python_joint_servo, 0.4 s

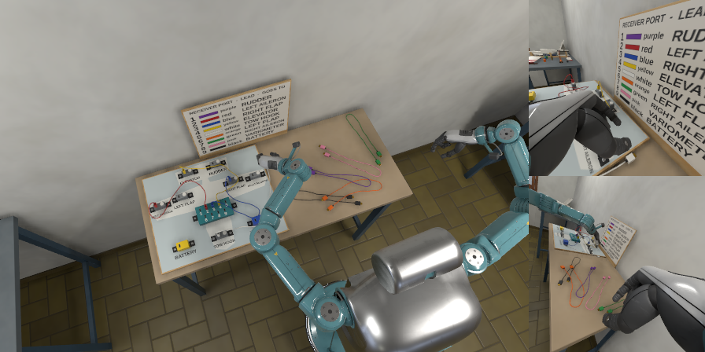R joints 101 81 -62 90 124 -81 -22, 470 -389 243, -4 31 -95, 75 64 18, 15, tips 15 26 124, 15 68 125, 6 44 74. L joints 97 25 -80 78 28 -91 142, 735 211 146, 69 -15 -70, -22 -98 -1, 16, tips 15 -25 124, 15 -68 125, 7 -44 74. Torso joints 226. Base. Camera 95 422 1356, 41 -13 -90, -33 -94 -2
right.servo_j([1.771, 1.421, -1.089, 1.571, 2.170, -1.419, -0.379])
right.gripper.move(0.015)
right.move_thumb(0.015, 0.026, 0.124)
right.move_index(0.015, 0.068, 0.125)
right.move_middle(0.006, 0.044, 0.074)
left.servo_j([1.684, 0.438, -1.403, 1.364, 0.491, -1.582, 2.470])
left.gripper.move(0.016)
left.move_thumb(0.015, -0.025, 0.124)
left.move_index(0.015, -0.068, 0.125)
left.move_middle(0.007, -0.044, 0.074)
torso.move(0.226)
base.move(0.000, 0.000, 0.000)

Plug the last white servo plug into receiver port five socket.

right.move_index(0.015, 0.067, 0.125)
left.servo_j([1.566, 0.230, -1.436, 1.029, 0.336, -1.484, 2.624])
left.move_thumb(0.015, -0.026, 0.124)
left.move_middle(0.007, -0.043, 0.074)
